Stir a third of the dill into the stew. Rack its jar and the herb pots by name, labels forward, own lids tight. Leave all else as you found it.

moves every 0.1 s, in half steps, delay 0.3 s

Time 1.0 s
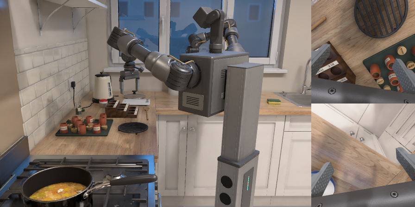C515 R564592749500600500432500427110e620500732 L462594670500600500432500427110e456514610

hold
R500494500 L500494500
R500482500e500482500 L500482500e500482500
R500466500e500464500 L500466500e500466500
R501450498e500452500 L501450498e500452500
R501442498e502448497 L501442498e501448498
R499442497e502448497 L501442498e501448498
R500450500e498452499 L498448499e501450498
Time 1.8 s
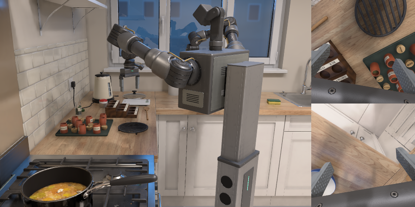C515 R564588749500600500432500427110e620497731 L462589671500600500432500427110e456510610

R500456500e499456502 L498456499e500454500
R500456500e500454500 L499456502e500454500
R500458500e499456502 L500460500e499458502
R500472500e498466503 L501472498e496466502
hold
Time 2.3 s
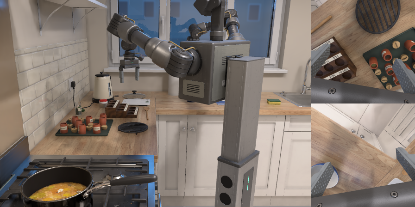C515 R564575749500600500432500427110e620485731 L462577670500600500432500427110e457498610

L500498500
R500500500
hold
hold
L496510495511518505500e484494474
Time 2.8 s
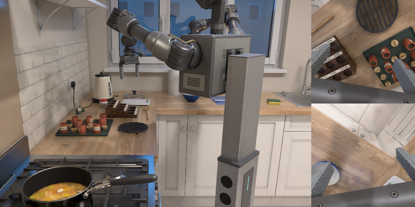C515 R564571749500600500432500427110e620478732 L462572670500600500432500427110e456492610

L492522490524536512500
L488534482535554517500
L488540482541564518500
L486544481545570519500
L491542482545570519500e436552395
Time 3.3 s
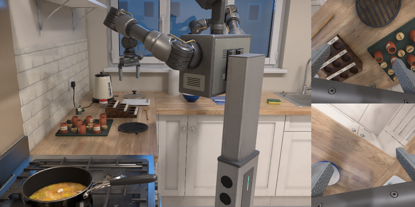C515 R564571749500600500432500427110e620478731 L462575670496599510421503438110e453491606

L494532484537558516500
L498524489530544513500
L499514494517524507500
hold
L499500502500502500500
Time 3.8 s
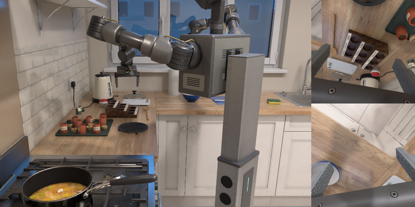C515 R564570749500600500432500427110e620478732 L459584665496589545401502489110e438501583

hold
R500500500
B500500502
B500500509
B500500520
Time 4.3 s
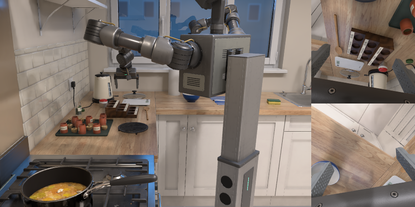C515 R564570749500600500432500427110e620478732 L459586665498587550400500496110e435505578

L499500497 B500500531
R495498497 L498500496 B500500541
R495498497 B500500550
L498500496 B500500558
B500500564
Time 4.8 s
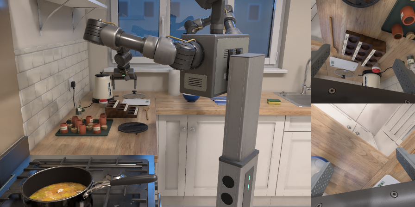C515 R554571747500600500437500422110e613478733 L455586657495587549401500490110e436505570

R498500499 B500500570
L499498497 B500500575
B500500579
R499498497 B500500580
L501500498 B500500582
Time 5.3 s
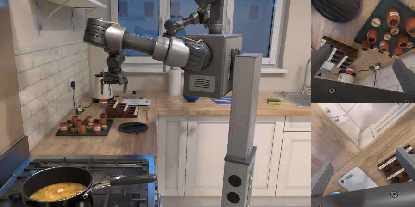C515 R518571736500600500457500410110e581478737 L443586625484587547406500467110e444505539

B500500581
B500500579
B500500575
B500500570
B500500565
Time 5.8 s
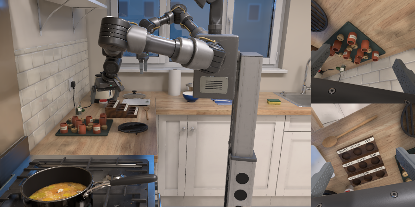C515 R478570711500600500485500401110e538478729 L439586582470587540420500440110e466505500

B500500558
B500500549
L501498503 B500500540
R502500504 B500500530
L499498504 B500500520
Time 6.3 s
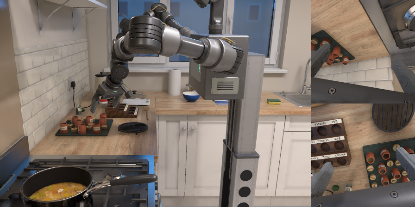C515 R452570682500600500510500400110e504478714 L445586548462587532437500423110e493505474

L499500504 B500500510
R502500504 L499500504
hold
hold
hold
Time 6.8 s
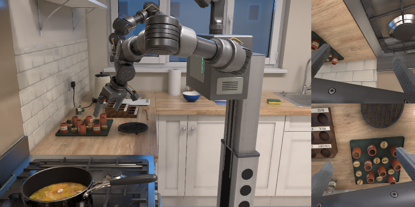C515 R445570671500600500518500402110e492478705 L449586537459587529443500418110e506505466

hold
hold
B500500507
B500500523
L501500498 B500500542
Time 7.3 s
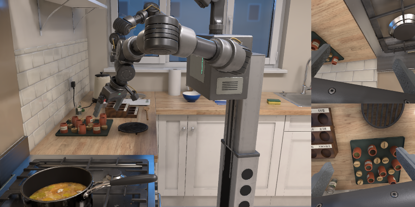C515 R446570671500600500518500402110e493478706 L449586537459587528443500418110e505505466

R500498493 B500500553
L502502490 B500500554
B500500544
L502498501 B500500526
hold
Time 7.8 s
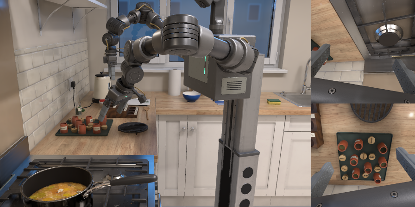C515 R436571654500600500530500405110e481478696 L457586521456587523454500411110e519505458

R498502513 L496496512
hold
hold
R502498494
hold
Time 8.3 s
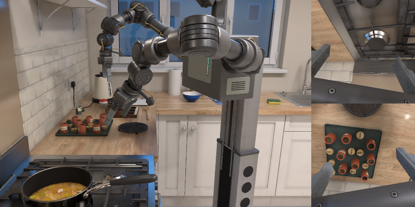C515 R433570645500600500536500407110e473478687 L462585513454587520460500409110e531505453

L503500499
hold
hold
L499500502
hold
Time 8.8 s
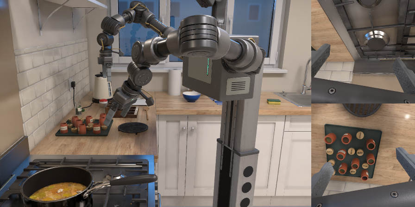C515 R433570644500600500536500407110e473478687 L462586513454587520460500409110e530505454

R501498498
R498496503501502503500
R493494514499504504500
R485492526500506507500
R478488538499508509500e520492521
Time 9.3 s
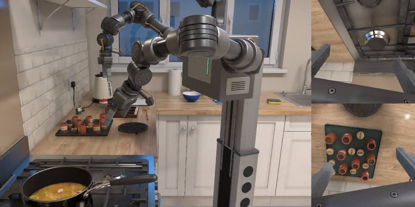C515 R433570644500600500536500407110e473478687 L462586513454587520460500409110e530505454

R471482548498512513500e528488527
R469478559499514516500e532488534
R467474569499516519500e536492542
R466474581498518520500e542496548
R462474593498522523500e548500553
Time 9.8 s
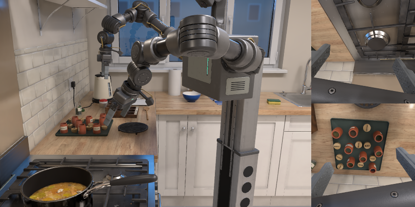C515 R428567653492600499529502404110e477477691 L462586513454587520460500409110e530505454

R464474604497524525500e553504556
R469476612497524525500e556508560
R474482615497526525500e557514561
R479488622497528525500e558524564
R483498622496528524500e559532563
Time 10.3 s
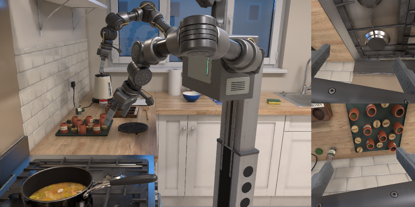C515 R419561674474597500512503401110e487476703 L462586513454587520460500409110e530505454

R488506623496528524500e557540561
R492518621496528524500e554550559
R496530611495528521500e548558557
R497542603495526518500
R498554591496526517500
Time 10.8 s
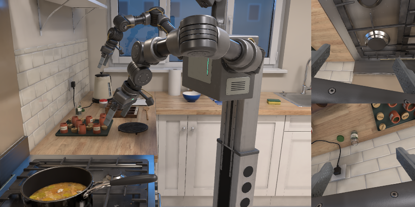C515 R415560704455589505489500401110e502482719 L462586513454587520460500409110e530506454

R495564577496524517500e526578540
R494570561497520515500e518584534
R489572544498518513500e511584527
R485574529499516512500e497582518
R478574514500514510500e490578510
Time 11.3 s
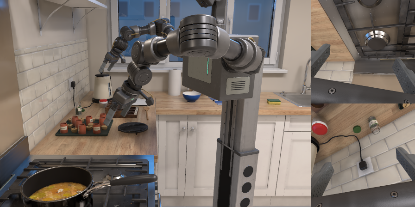C515 R414572727444582511468492405110e511498731 L462586513454587520460500409110e530505454

R470570501502510508500e479572502
R465564491503508507500e472562495
R460556480504506508500e467556492
R458546473506504509500e462548488
R456536469507502507500
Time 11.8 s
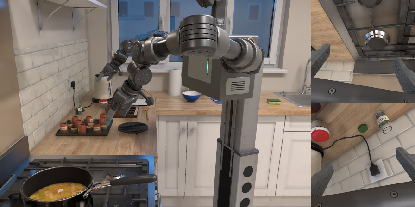C515 R409590732439577518459488410110e510518735 L462586513454587520460500409110e530505454

R455526466509500508500
R453516465509500508500e459528479 Le502500501
R453506465512500508500e459520479
R452496467513498509500e455510476
R455494466513498509500e458506476
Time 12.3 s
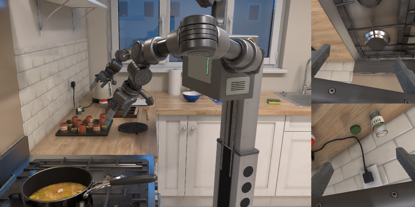C515 R398600725434572523458490410110e501530731 L462586513454587520460500408110e530505454

R462488474512500508500e466502479
R465486476510500507500e469502481
R471484482508498506500e475498483
R476486486508498506500e479494485
R482486487507500505500
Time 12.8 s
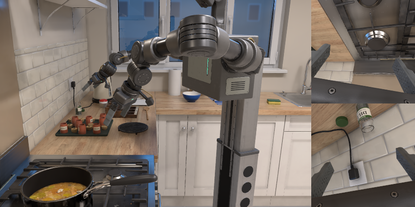C515 R387598717429564530459497409110e490533725 L462586513454587520460500409110e530505454

R487490491505500503500
R492492494
hold
hold
hold
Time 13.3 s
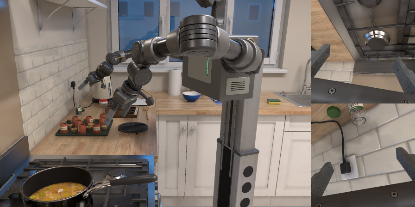C515 R382596714427561532460500409110e486532722 L462586513454587520460500409110e530505454

R495528504500500500460
R488558506
R482596509502500501500
R478612511
R480604511
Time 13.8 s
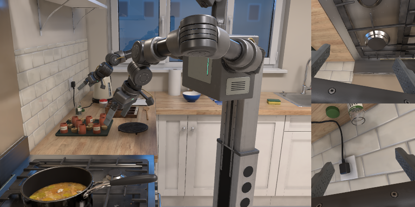C515 R382598715427561532460500409100e486532722 L462585513454587520460500409110e530505454

R487574508
R495540504e485516483
Re491502492
hold
hold
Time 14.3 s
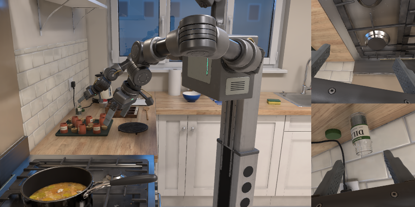C515 R377621717427560533459500409070e479542715 L462586513454587520460500409110e530505454

hold
R488518506 L504508522513510506460
R476538510 L509516547527520514500
R468554512 L514514568549530531500
R463554511 L515496569563534549500
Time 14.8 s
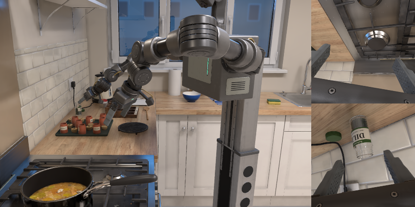C515 R377622718427560533459500409070e477543713 L462586515454586523458502409110e531507453

R468544512 L519466533565524572500e631652423
R473530508 L520436485557506586500e646640440
R479522510 L524426437540486583500e647608456
R480520511499500502463 L526434413523474572500e626578473
R486514510 L520450419511474551500
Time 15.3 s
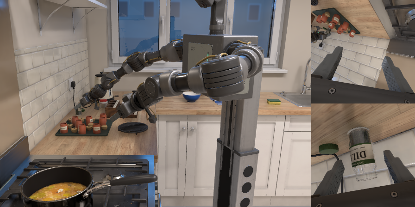C515 R369633720427560533460500409070e471552704 L465584526438548562437516424070e546530440

R492504504 L514470441506480533500
R497482501 L506484467505488518500
R503460499 L502494487
R512438496 L502496497501498503500
R524430490e521438554
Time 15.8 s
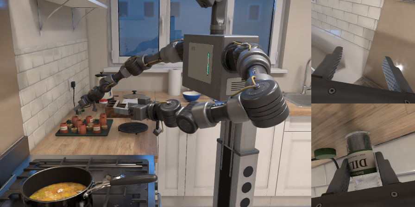C515 R366636722427560532460500408042e468557697 L470572510416505554446501416070e572547433

R545420480 L503500499
R567416473
R582410467
R588408464
R584410463
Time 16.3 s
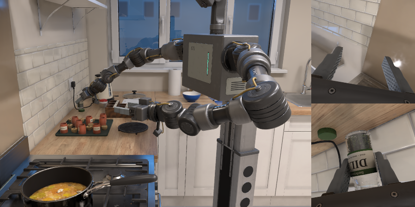C515 R373619719427560532459500409042e476542713 L470572509415503553447500415070e574548433

R579418467
R560436473
R541458482
R521478490
hold
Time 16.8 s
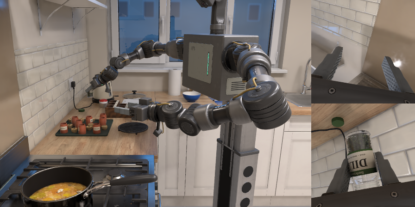C515 R392600711426560532460500408042e490533725 L470571509415503553447500415070e574548433

hold
hold
hold
hold
hold
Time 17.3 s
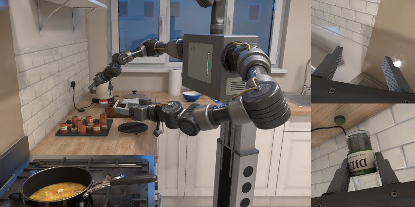C515 R395596709427560532460500409042e493531727 L470571509415503553447500415070e574548433

hold
hold
hold
R497498473500488500500
R493496447500474500500
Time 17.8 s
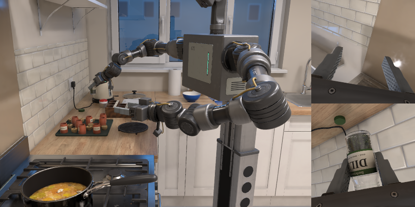C515 R395596709427560532460500409042e493531727 L470571509415503553447500415070e574548433

R487494413500456500500
R486492393500442500500
R486492376500434500500
R488492370500432500500
R487490367500432500500
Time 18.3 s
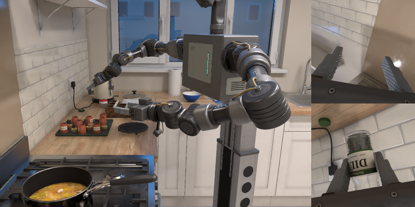C515 R393595698422560517479500402042e494532727 L470571509415503553447500415070e574548433

R488490370498432499500e466498479
R488490373498432499500
R491490379500436500500 L500500500
R496494404500448500500
R498496433500464500500
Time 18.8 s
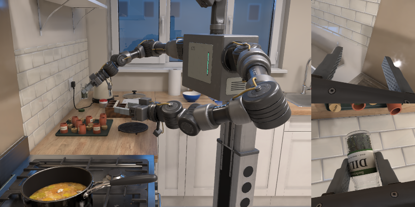C515 R390593664427560468540500408042e488532723 L470571509415503553447500415070e574548433

R500496466500480500500
hold
hold
hold
hold
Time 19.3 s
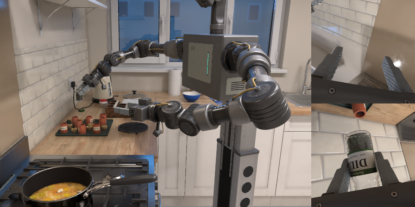C515 R389592649438561450563500422042e482533719 L470572509415503553447500415070e574548433

hold
R501500498
B500500506
B500500517
B500500531
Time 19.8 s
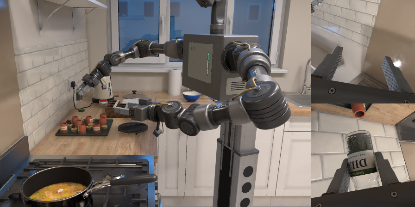C515 R389592649438560450563500423042e482533719 L470572509415503553447500415070e574548433

R501498496 L503500495 B500500543
R500498493 B500500553
B500500562
R501498496 B500500570
L503500499 B500500574
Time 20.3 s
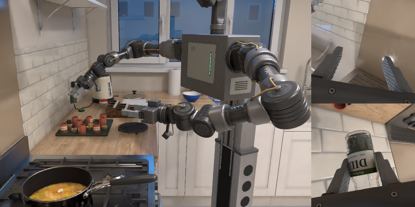C515 R384592629444560444571500429042e472533710 L479571498410504544456500410070e587548433

B500500577
B500500578
B500500577
B500500574
B500500568
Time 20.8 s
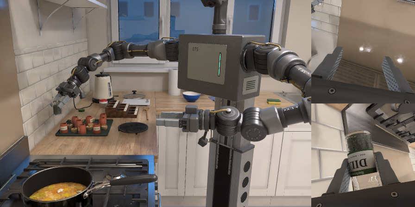C515 R382592569463561430588500453042e440533669 L511572472401504516484500401070e636548442

B500500561
B500500552
R499500504 B500500541
L497498501 B500500529
R498500506498500499500 B500500517
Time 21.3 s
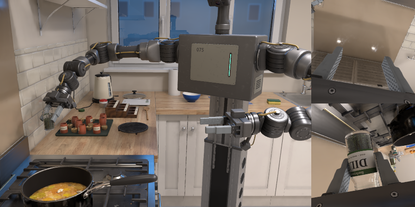C515 R392592524479561423597500474042e427533638 L540572459400503493507500400070e666548457

R497500505 L496498502
R497500505 L496500502
hold
hold
hold
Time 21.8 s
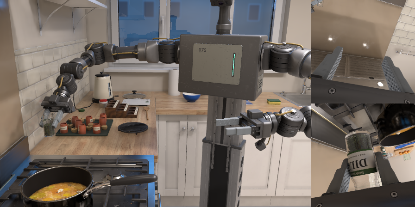C515 R398592510486560421598500482042e423533623 L550571456401503486514500401070e678548465

R501496474501492516500
R500494447503484534500
R499490417506476551500
R499490400506474562500
R500486388502474567500
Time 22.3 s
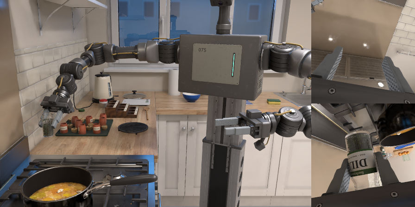C515 R397592508484560421599506485042e423533623 L550571456401503486514500401070e678548465

R501486386498478569500e503510405
R501482386495480570500
R501480389494482571500
R505476401491486569500
R515476415490488566500
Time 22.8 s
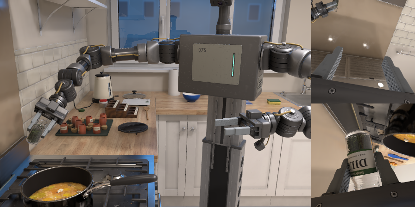C515 R397589480470548418580560506042e423535598 L550572456401503486514500401070e678548465

R531490420488492567500e526536421
R549506415487492569500e538550402
R563520410487494571500e555566389
R564522411485498570500e571576386
R556518427486500559500
